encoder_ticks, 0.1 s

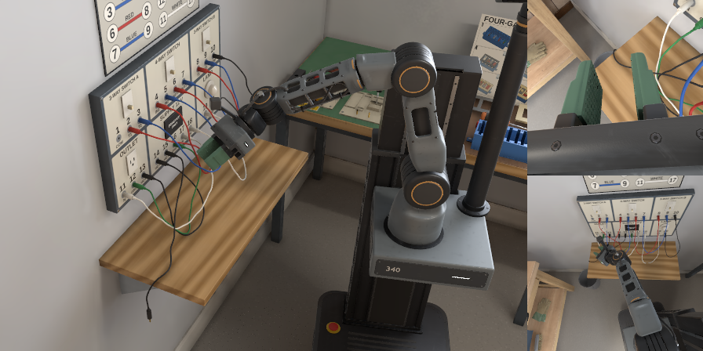R joints 87 8 109 -106 -31 -92, 185 -522 299, 54 -67 -51, -77 -63 0, 30. Torso joints 466. Base. Camera 1388 -236 1213, -78 -10 -62, -15 99 3
3033,2141,3283,841,1690,1002,30,466,0,0,2048

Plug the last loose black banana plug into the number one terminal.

2976,2193,3261,903,1680,923,30,466,0,0,2048
